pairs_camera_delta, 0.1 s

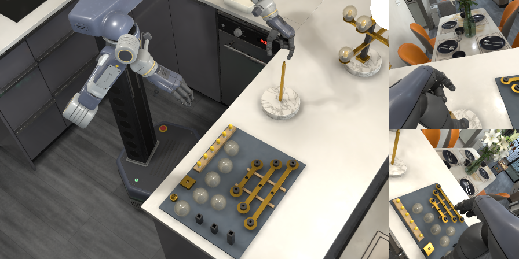R -71 -110 1606, 7 60 80, 97 14 -19, 96, tips 15 -12 123, 21 106 124, 4 106 125, -13 107 122, -28 104 102. L 307 -273 1783, -6 84 53, -93 -24 27, 36, tips 15 -12 125, 15 -82 125, 6 -44 74, -10 -40 66, -22 -39 59. Base. Camera 1614, -8 -59 -80

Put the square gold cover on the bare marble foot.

R: position x=-4 y=+9 z=-3 rotation rx=+0.6 ry=+0.3 rz=-0.1 thumb thumb_x=+0 thumb_y=+0 thumb_z=+0 | L: position x=-5 y=+7 z=-5 rotation rx=+0.5 ry=+0.2 rz=-0.2 grip=-1 thumb thumb_x=+0 thumb_y=+0 thumb_z=+0 index index_x=+0 index_y=+0 index_z=+0 middle middle_x=+0 middle_y=+0 middle_z=+0 ring ring_x=+0 ring_y=+0 ring_z=+0 little little_x=+0 little_y=+0 little_z=+0 | base forward=-7 left=-42 turn_left=-5.1
